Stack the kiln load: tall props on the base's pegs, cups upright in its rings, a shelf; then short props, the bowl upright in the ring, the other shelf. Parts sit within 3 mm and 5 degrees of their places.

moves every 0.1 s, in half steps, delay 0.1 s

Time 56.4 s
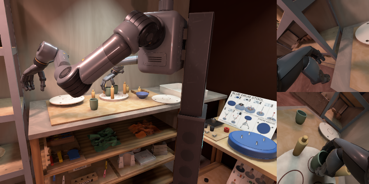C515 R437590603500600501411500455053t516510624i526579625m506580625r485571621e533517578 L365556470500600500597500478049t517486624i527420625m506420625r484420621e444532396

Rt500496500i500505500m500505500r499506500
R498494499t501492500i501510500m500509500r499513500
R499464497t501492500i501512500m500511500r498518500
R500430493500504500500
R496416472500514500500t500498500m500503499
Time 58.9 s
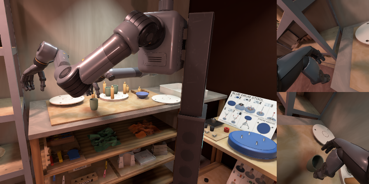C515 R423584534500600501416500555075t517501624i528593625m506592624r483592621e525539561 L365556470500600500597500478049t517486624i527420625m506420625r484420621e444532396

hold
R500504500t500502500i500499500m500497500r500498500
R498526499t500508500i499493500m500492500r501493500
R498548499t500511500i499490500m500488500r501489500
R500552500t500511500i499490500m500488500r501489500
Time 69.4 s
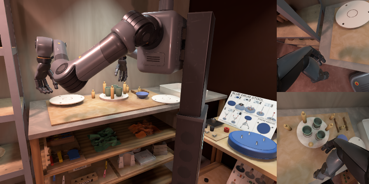C515 R463559575478581445530559575075t516501624i528592625m506592625r483593621e551535567 L387556469548587486583450475031t517477623i526429625m506429625r485429621e438529402

B500500461
B500500457
B500500453
L502498501 B500500448
R502500501 B500500444
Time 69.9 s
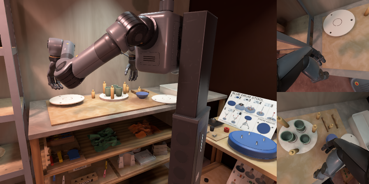C515 R482559585470581449541559570075t516501624i528592625m506592625r483593621e568535564 L391556493545587479578450463031t517477623i526429625m506429625r485429621e432529418

L502500501500502500500 B500500440
L502500501 B499500436
B499500433
B500500430
B500500427
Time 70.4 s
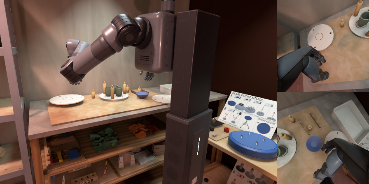C515 R514559595459581458556559558075t516501624i528592625m506592625r483593621e593535554 L404556526539587469567450445031t517477623i526429625m506429625r485429621e426529444

B500500424
B500500421
R503498499 B500500419
B500500418
B500500417
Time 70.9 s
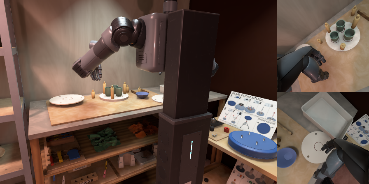C515 R556559596449581471571559540075t516501624i528592625m506592625r483593621e619535535 L431556562528587459549450428031t517477623i526429625m506429625r485429621e428529477

L500500500 B499500415
B499500413
B500500413
B500500413
B500500414
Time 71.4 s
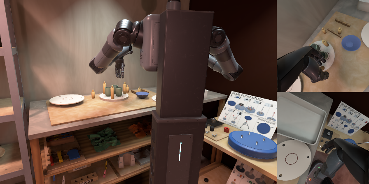C515 R600559583442581489580559515075t516501624i528592625m506592625r483593621e641535505 L471556591513587452523450416031t517477623i526429625m506429625r485429621e441529512

B500500413
B500500414
B499500415
B500500416
B500500418
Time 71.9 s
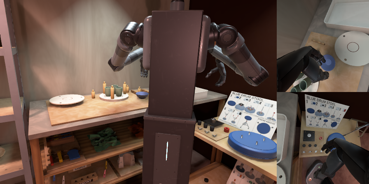C515 R642559554442581510580559486075t516501624i528592625m506592625r483593621e653535462 L523556607496587450492450414031t517477623i526429625m506429625r485429621e471529545

B500500420
B500500422
R498500499 B500499425
B500499428
B499499431
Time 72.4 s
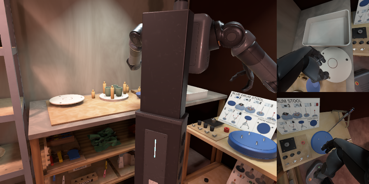C515 R665559523447581525573559465075t516501624i528592625m506592625r483593621e651535435 L565556605482587453470450419031t517477623i526429625m506429625r485429621e494529558

B499499433
B500499437
B500499441
R499500502 B500499446
B500499449
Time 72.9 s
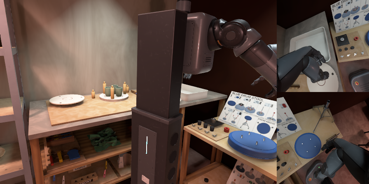C515 R678559486456581538561559447075t516501624i528592625m506592625r483593621e641535404 L604556593471587460449450430031t517477623i526429625m506429625r485429621e526529567

R499498502 L497500501 B500499453
B499499458
B499499463
B500499467
R499500502 B500499471
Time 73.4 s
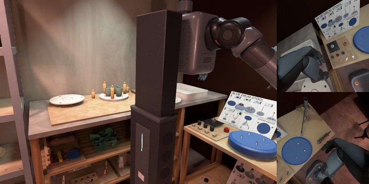C515 R682559465462581545552559438075t516501624i528592625m506592625r483593621e634535391 L624556582465587465439450438031t517477623i526429625m506429625r485429621e540529568

L499500502 B500499477
B500499482
R499498502 L496498502 B500499487
B499499491
R499500502
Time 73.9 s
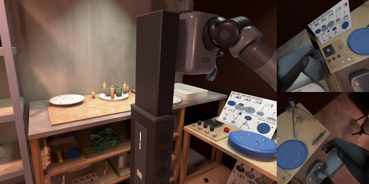C515 R682559453466581548547559434075t516501624i528592625m506592625r483593621e628535383 L635556574462587468434450444031t517477623i526429625m506429625r485429621e550529567

L500500500 B494499499
B485499500
L497500498500498500500 B473499498
B462500493
B452500490
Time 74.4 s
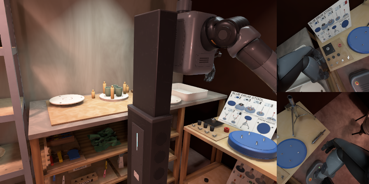C515 R678560453465581547548559435075t516501624i528592625m506592625r483593621e624535381 L629557573462586467435450443031t517477623i526429625m506429625r485429621e543529564

B444501490
B439501490
B436502491
B435502494
B437502495
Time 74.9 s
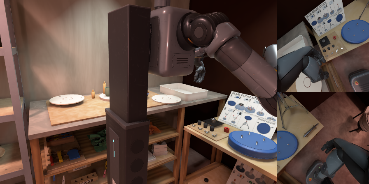C515 R650559435466581548547559434075t516501624i528592625m506592625r483593621e597535365 L603556555462587468435450443031t517477623i526429625m506429625r485429621e518529548

B441502497
L502500501 B447502498
B455502499
B464502501
B475502502
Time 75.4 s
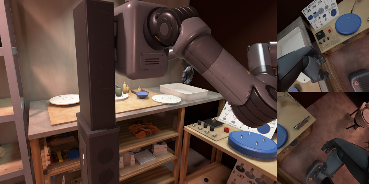C515 R623559417467581548547559434075t516501624i528592625m506592625r483593621e569535348 L577555538462587468434451444031t517477623i526429625m506429625r485429621e493529532

B487502503
B496502505
B500502509
B501502515
B501502521
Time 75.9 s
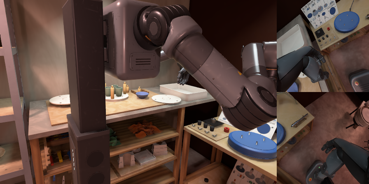C515 R618559415466581548547559434075t516501624i528592625m506592625r483593621e564535345 L570556536462587468434450443031t517477623i526429625m506429625r485429621e485529529

L496498500 B500502528
R497498501 B499502534
L497500501 B500502541
R501500503 L499500502 B500502547
B500502552
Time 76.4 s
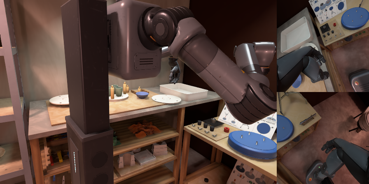C515 R617559431461581544554559440075t516501624i528592625m506592625r483593621e571535356 L556556546466587464441450436031t517477623i526429625m506429625r485429621e473529530

R499500502 L499500502 B500502556
B500502562
B499502566
L497500501 B499502570
B499502575
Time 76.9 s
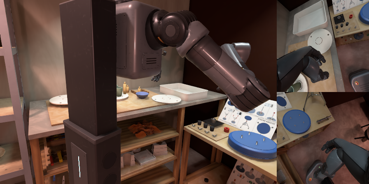C515 R610559463452581534566559453075t516501624i528592625m506592625r483593621e582535379 L525556561475587457457450425031t517477623i526429625m506429625r485429621e448529527

R499498502 B500502579
B500502581
R497500501 B499502581
B499502582
B499502585
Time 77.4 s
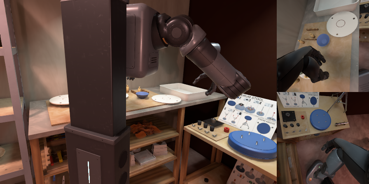C515 R588559505444581516578559477075t516501624i528592625m506592625r483593621e589535420 L476556570490587451483450415031t517477623i526429625m506429625r485429621e411529510

B499502585
B499502583
B499502583
B499502582
B499502579
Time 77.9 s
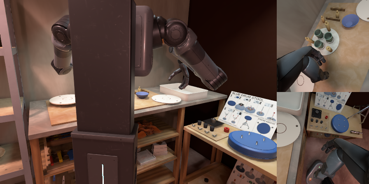C515 R554559536441581498581559503075t516501624i528592625m506592625r483593621e582535456 L427556562506587451511450414031t517477623i526429625m506429625r485429621e384529485

B499502575
B499502572
B498502568
B498503564
B498503560
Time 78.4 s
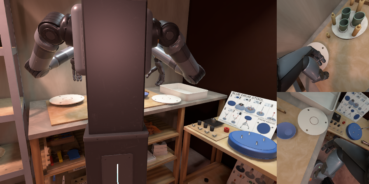C515 R521559552444581483578559523075t516501624i528592625m506592625r483593621e571535479 L392556546519587454532450420031t517477623i526429625m506429625r485429621e371529464

B498503555
R503500499 B497503548
B498503543
L503498499 B498503537
B498503531
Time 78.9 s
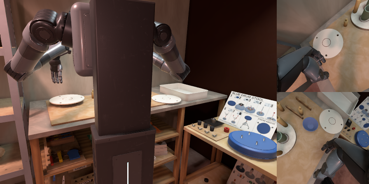C515 R494559559448581472572559538075t516501624i528592625m506592625r483593621e557535497 L368556527527587458548450428031t517477623i526429625m506429625r485429621e364529442

L502500501 B498503523
B499503517
R504500500 L503500502 B499503510
B502503503
B512503500
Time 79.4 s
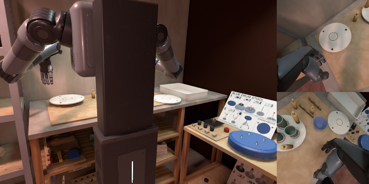C515 R482559560451581468568559544075t516501624i528592625m506592625r483593621e550535503 L360556518531587461554450432031t517477623i526429625m506429625r485429621e363529433

L499500502 B527503497
B539502489
B544502482
B539501484
B527501485
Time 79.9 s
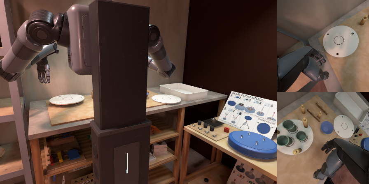C515 R471559573452581467567559546075t516501624i528592625m506592625r483593621e541535518 L349556528532587462555450433031t517477623i526429625m506429625r485429621e355529444

B511501485
hold
hold
hold
hold
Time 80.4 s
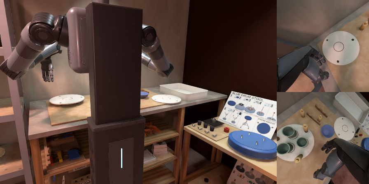C515 R474559579450581469568559543075t516501624i528592625m506592625r483593621e540535521 L351555538530587460553450431031t517477623i526429625m506429625r485429621e352529454

hold
hold
R502498497
hold
hold
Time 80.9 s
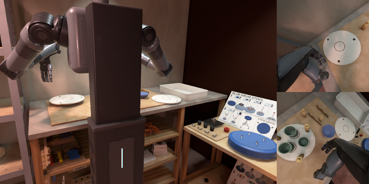C515 R472559580451581468568559544075t516501624i528592625m506592625r483593621e539535522 L349556538531587460553450432031t517477623i526429625m506429625r485429621e352529453

R467500503t501503500i500496500m500497500r500496500e495486520 L492510505500488500500 B500500500
R433502505500502500500t501509500i499491500m500491500r501491500e486470541 L486522510502476501500
R411500506502504501500t500512500i499488500m500488500r501488500e476460553 L483526513503470499500
R401498504503504502500t500511500i499488500m500488500r501488500e466454559 L484526511503466499500
R399498503503506502500t500511500i499488500m500488500r501488500e456452560 L486526510503462502500
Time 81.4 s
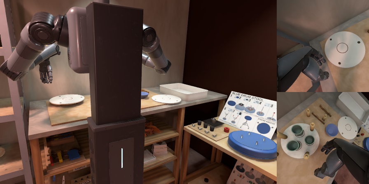C515 R457559580450581470569559543055t517510624i527582625m506582625r484582621e534527533 L347560540537587468565451442031t517477623i526429625m506429625r485429621e354531453

R401498504502506501500t500510500i500495500m500495500r500495500e439466552 L486528510503462502500
R398498505502504501500t500508500i500495500m500495500r500495500e424486540 L485530512503462502500
R395500505503504502500t500501500r500497500 L485530512503464502500
R394500504503506502500t501513497i499489498m500493498r500497500 L484528511503464502500
R396498504t500500499i500499500m500499500 L484526511503462502500
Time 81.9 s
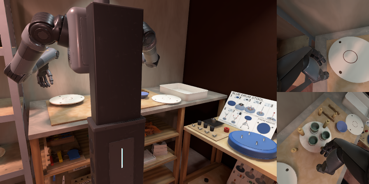C515 R429559582448581474570558541034t517521624i526571625m506572625r485572621e513522543 L343568544544588485582453467031t517477623i526429625m506429625r485429621e357535454

R397498502503504502500t501511498i500495499m500497499 L486528510503462502500
R399502503503506502500t499496501i500504501m500501501 L488528511503464502500
R401516504503506502500 L488528511502464504500
R408532504503504502500 L485528512502462504500
R430558503 L487528513502462504500
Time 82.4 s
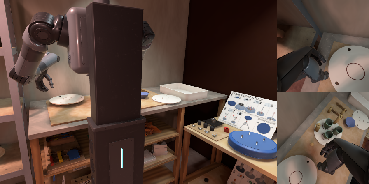C515 R404560583446581477571558539028t517525623i526569625m506570624r485571621e492520544 L339575547545589502589455494031t517477623i526429625m506429625r485429621e361537456

R452582501502502501500 L487526513502464504500
R478592501 L488528511502464504500
R494588501 L488528511502464504500
R502574501 L491526511500464504500
R503556499 L491524511500468504500
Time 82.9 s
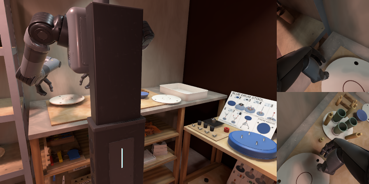C515 R392581584446581479572558539031t516523623i526570625m506570625r485571621e478523539 L335583551539590519587457524031t517477623i526429625m506429625r485429621e365538460

R501530498 L492520509501474503500
L494516506501480503500
R502500501 L496508502502488501500
hold
hold
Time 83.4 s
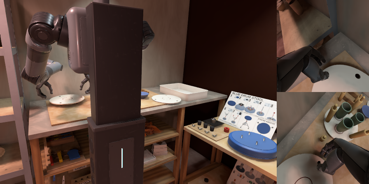C515 R392589584446581479572558539031t516523623i526570625m506570625r485571621e477525537 L333588554532591528580459543031t517477623i526429625m506429625r485429621e368538465

hold
R496522500500502500500 L506520501
R492544497 L512540503
R489544495 L514544504e508502503
R489534495502500501500 L513534506e505500503
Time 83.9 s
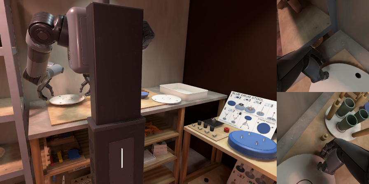C515 R391595584445581480572558538031t516523623i526570625m506570625r485571621e475525535 L335593554532591528580459543031t517477623i526429625m506429625r485429621e369538465

R484518492 L516518508
R481506488 L520504510
R481498488 L521498511
R478500486 L523500512i500501500
R480500487 L520500513m500505499
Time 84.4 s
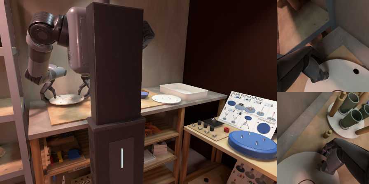C515 R388598582446582481572557539034t516523623i526572625m506575625r485572621e470525533 L338597556531591527581460544035t517477623i526426625m506424625r485427622e371538466

R481500488m500494499 L517500511i500505499m500508499
R483496489i500496499m500492499r500498500 L515496510i499506499m500510498r500505499
R484490488m500491499r500497500 L515490510i499507499m500511498r500506498
R484484488i500495499m500490499 L515484510i499508499m500512498
R484478488i499494499m500488498r500495499 L515478510i499509498m500514497r501507498
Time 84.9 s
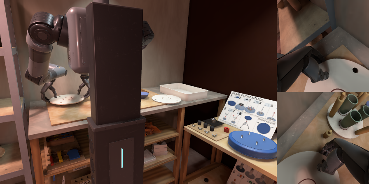C515 R388597582447582481573556539037t516523623i526574625m506577626r485574622e469524532 L339596556530591527581460544037t517478623i526425625m506423626r485425621e371539467

Ri499493499m500486497 Li499510498m500515497r501507499
R485488486i499492499m500485497r501494499 Li499510498m500515496r501508499
Ri499491499m500484497 L515494510i499510498m500515496
Rm500483496r501493499 Li499510498m500516496
Ri499492499m500483496r501494498 Li499510498m500516496r501507498
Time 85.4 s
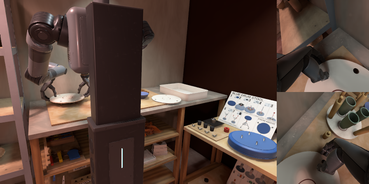C515 R388595583447583481573556539035t516523623i526572625m506576626r485572622e470524533 L338594556530592527581461544034t517478624i526428625m506426625r485428621e371538466

Ri499492499m500483496r501494498
R480490483m500482495 L520492510m500516495
R480474483 L520476510i499510498m500516495
R483454482i499492498m500482494 L522454509
R495432478e530494521 L534432507m500517495r500505499
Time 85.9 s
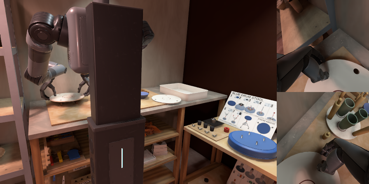C515 R388591583447583481573556539033t516523623i526571625m506574625r485570620e472524534 L338589556530592526581461544033t517478624i526429624m506427625r485430620e370538466

R507418474m500481494 L547418501i499509499
R521416466 L564418492504500498500m500517495
R533422462r500497500 L574426487r500505500
R530436462497496505500m500481494 L571438488i499510498m500518494e512512496
R523448467i499494499 L563450490e507506497
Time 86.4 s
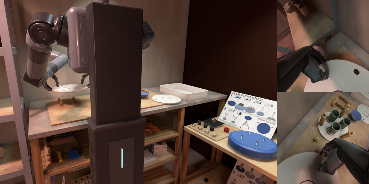C515 R398574579447583482573556539032t516523623i526570625m506573625r485570621e485525539 L348572551529592527581461545033t517478624i526429625m506427625r485429621e371540463

R517456468 L557456495503500495500e461480490
R516456470497496505500m500480494r500498500 L557458495m500519494e424452486
R513456468 L556460490500500496500r500505499e425444488
R504468472 L545474493e459464498
Ri499494498m500479493 Li499509497m500520493r500505498e489486503
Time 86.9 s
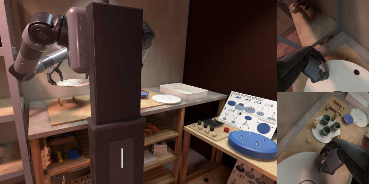C515 R407563575448583481573556540032t516523623i526570625m506573625r485570621e496526541 L358561547528592528580462546032t517478624i526429625m506427625r485429621e358533459

hold
Rm500478493
Ri500495499r500498499 Lm500520493r500504499
Rm500478492
Rm500477492 B494500500
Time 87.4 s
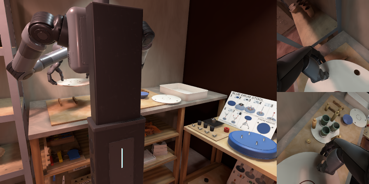C515 R408563574448583480573556540032t516523623i526570624m506573625r485570621e497526541 L358561547528592527580462546032t517478624i526430624m506428625r485430621e356531458

Ri500495500 Lr500503499 B481500500
Rr500499500 Li499508499 B465500501
Rm500477492 L527488498 B453500502
Lm500521493r500503500 B446500503
Li499508498 B445500503
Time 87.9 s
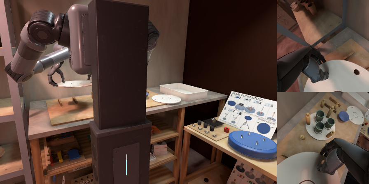C515 R415563562448583480573556539032t516523623i526570625m506573625r485570621e504526529 L366562534529592526580462546032t517478624i526430625m506428625r485430620e363531446

Ri500495499m500476491 B448499503
Rr500499500 B456499502
Lm500522492 B469500500
Rm500475491 B486500497
Ri500496499r500499500 B497500496
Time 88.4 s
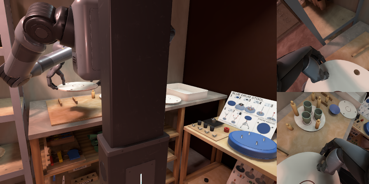C515 R426562538448583480573555540032t516523623i526570625m506572625r485570621e515526506 L377561510528592527580462546032t517478624i526430625m506428625r485429621e375531422

Rr500499500 Lr500503499 B501500490
Rr500500501 B501500482
Ri500497500r500501500 Lm500523491 B500500473
R486492484 L525494509 B500500466
R485494486 L527496510i499507499 B500500460
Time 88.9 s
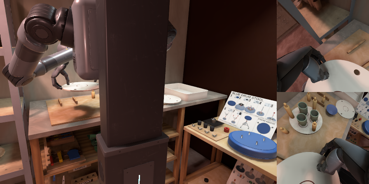C515 R434562542447583483575555536032t516523623i526570625m506572625r485571621e519526505 L383561517530592526582462542032t517478624i526430625m506428625r485429621e376531427

Rm500475490 Lr500502500 B500500454
Rm500474490 B500500448
R481496486i500497499 B500500443
Lm500523491 B500500437
L526494504 B500500432
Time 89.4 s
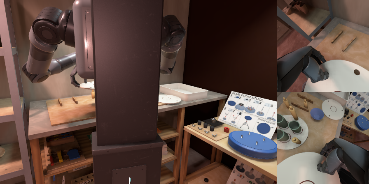C515 R462563549445583494581555521031t516523623i526570625m506572625r485571621e538526496 L407561534534592519589462525032t517478624i526430625m506428625r485429621e382531446

Lr500502500 B500500428
Ri500498500m500474490 B500500424
R478494491 Lm500524491 B500500421
L524496499501504494500i499506498 B500500419
B500500418
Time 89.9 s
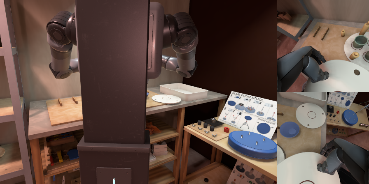C515 R509563548445583511583556495032t516523623i526570625m506572625r485571621e566526472 L452561551539592507592462496032t517478624i526430625m506428625r485429621e403531477

B500500416
Ri500498500m500473489 B500500415
R475494499503500507500 L523496493r500501499 B501500417
B501500419
B500500421
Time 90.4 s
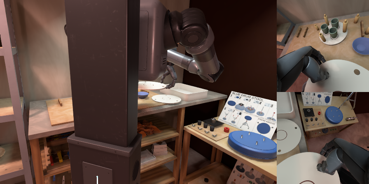C515 R550563535451583527578556472032t516523623i526570625m506572625r485571621e582526449 L496561554539592496587461470032t517478624i526430624m506428625r485429621e425531495

Lm500524490r500501500 B500500424
Ri500499500 B500500428
Li499506499m500525490 B500500431
B500500436
R475494510504498505500 B500500442
